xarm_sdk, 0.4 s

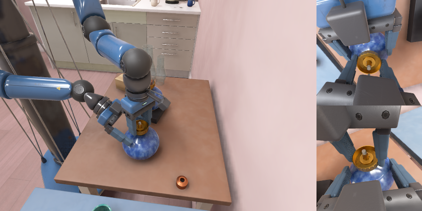R 509 -79 92, 86 4 -50, 3 -100 -1, 94. L 527 -77 124, 0 0 -100, 32 95 0, 54. Base. Camera 744 -434 552, -31 71 -63, 91 41 2
right.set_servo_cartesian([509.1, -78.8, 91.9, -178.4, -59.8, 0.5])
right.set_gripper_position(850)
left.set_servo_cartesian([527.2, -77.3, 123.8, -179.9, 0.1, 161.4])
left.set_gripper_position(491)
base.move(0.0, 0.0, 0.0)

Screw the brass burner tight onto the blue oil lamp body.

right.set_servo_cartesian([509.0, -78.9, 87.8, -178.7, -59.3, 1.0])
left.set_servo_cartesian([527.9, -77.0, 124.3, -179.9, 0.0, 176.9])
left.set_gripper_position(590)
base.move(0.0, -0.1, 0.0)
